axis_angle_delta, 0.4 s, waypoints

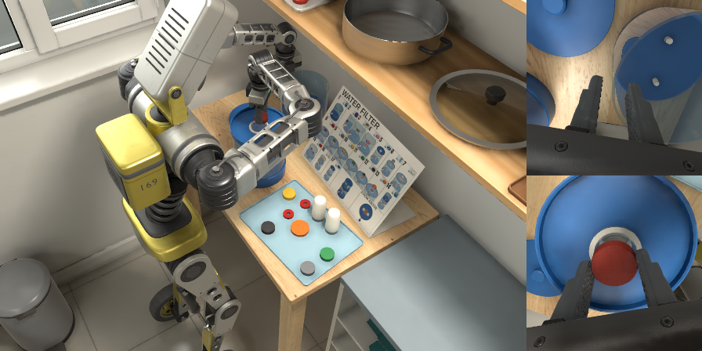R 395 123 1007, 0 0 -100, -77 -64 0, 43. L 605 290 930, 0 0 -100, 99 -11 0, 25. Base. Camera -286 -911 2134, 36 55 -75, 83 -56 0

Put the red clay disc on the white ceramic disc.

right position: -0.4 0.6 -1.8; gripper: 3.3
left position: -0.1 -0.1 0.0; rotation: 0.82 0.47 -0.33 0.4
base: -0.1 0.0 0.0
